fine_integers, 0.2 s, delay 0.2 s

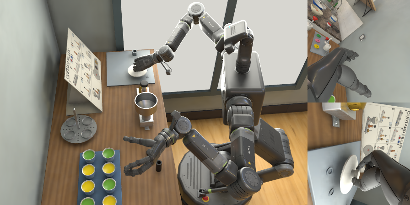R 559 -258 58, 49 -54 -68, 74 68 0, 12, tips 15 27 124, 16 64 125, 7 44 68, -10 40 60, -20 39 55. L 476 559 399, 98 19 2, 19 -98 3, 96, tips 15 12 123, 21 -106 124, 4 -106 125, -13 -107 122, -28 -104 102. Base. Camera 342 1149 1302, 6 -68 -73, -99 -10 1
55910,-25763,5824,9462,21619,-4156,1225,1549,2656,12407,1577,6353,12535,662,4410,6825,-960,3983,6047,-2050,3914,5483,47611,55885,39937,-21112,-2266,-21577,9600,1509,1199,12309,2111,-10566,12424,399,-10619,12530,-1253,-10689,12154,-2813,-10437,10222,0,0,0

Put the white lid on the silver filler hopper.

55013,-22660,14006,8187,22037,-3613,0,1690,4339,11948,1799,4764,12033,664,4413,6408,-962,4036,5773,-2058,3918,5250,47544,55862,39978,-21092,-2267,-21599,9600,1502,1195,12310,2112,-10563,12425,398,-10616,12531,-1257,-10692,12153,-2816,-10435,10224,-7,-2,-1
